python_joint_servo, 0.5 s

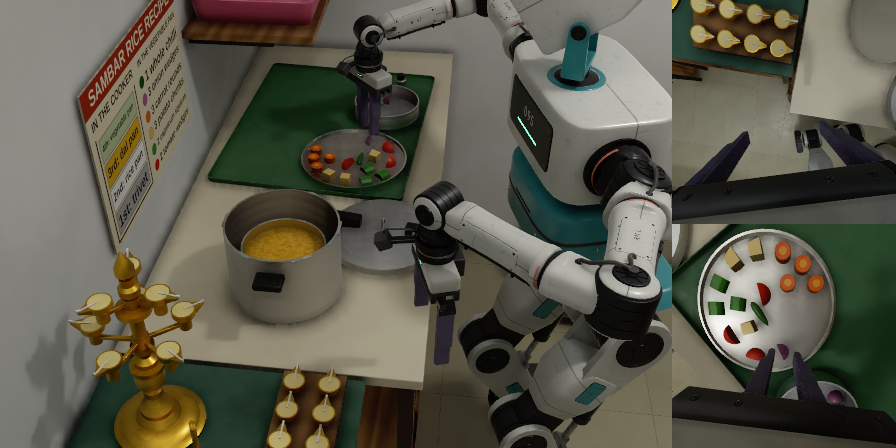R joints 70 95 -82 100 -90 79 -20, 341 -542 54, 0 0 -100, 43 -90 0, 33. L joints 106 63 -99 119 -81 91 -125, 390 275 158, 0 0 -100, 0 -100 0, 128. Torso joints 302. Base. Camera 684 1256 1190, -11 -78 -62, -99 16 -3
right.servo_j([1.229, 1.650, -1.423, 1.747, -1.578, 1.377, -0.346])
right.gripper.move(0.033)
left.servo_j([1.852, 1.106, -1.727, 2.074, -1.415, 1.594, -2.182])
left.gripper.move(0.128)
torso.move(0.302)
base.move(0.000, 0.000, 0.000)

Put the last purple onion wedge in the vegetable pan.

right.servo_j([1.188, 1.645, -1.417, 1.747, -1.584, 1.342, -0.861])
right.gripper.move(0.030)
